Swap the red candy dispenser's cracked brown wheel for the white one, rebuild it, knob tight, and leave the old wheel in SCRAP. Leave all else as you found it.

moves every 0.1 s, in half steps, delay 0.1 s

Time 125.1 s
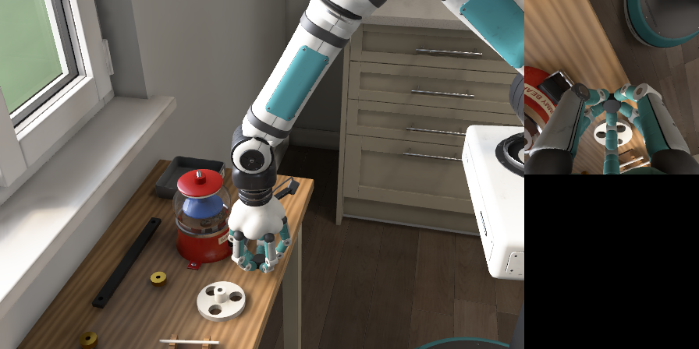C535 R489694453500600500482500402022t500480646i519494645m511516645r489515645l482494645e547547452

R502510500500518500500t500499500i500499500m500500501r500501500l500500501
R502506500500510500500m500501500l499500500
R500500502i500500499m500500499r500500499
Rt500500499i500500499m500500499r499500499l499500499
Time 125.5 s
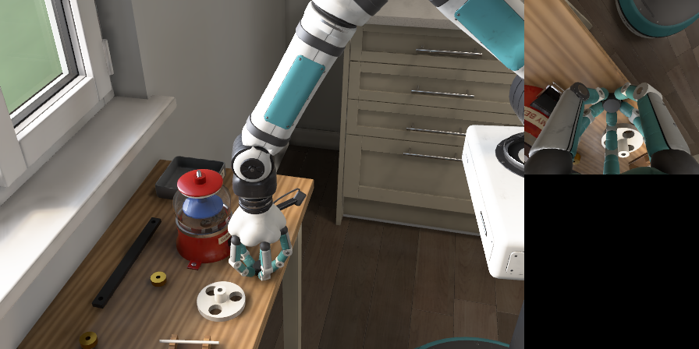C535 R489697453500600500466500406026t500478646i521492646m512517646r488517645l480494646e545549452

Rt500497499i502500499m502502499r498502499l498499499
Rt500492500i507498500m505506500r495506501l492497500
Rt500490501i510497501m507508501r494508502l490496501
Rt500494501i508498502m505506501r496506502l493497501
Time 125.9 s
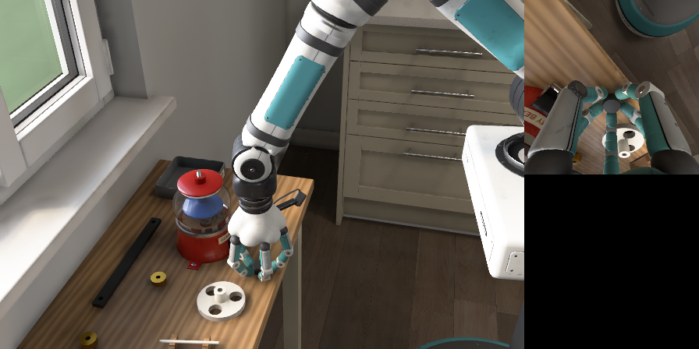C535 R489697453500600500466500406031t500475646i523492645m514519645r486518644l478493645e545549452

R502496502t500501501i501500502m500500501r500501502l501500501
R502482502500504500500t500505500i497501501r502497501
R502462502500510500500t500505500i495501500m497497500l504501500
R502436502500516500500t500504500i494502500m497497500r502497500l504501500
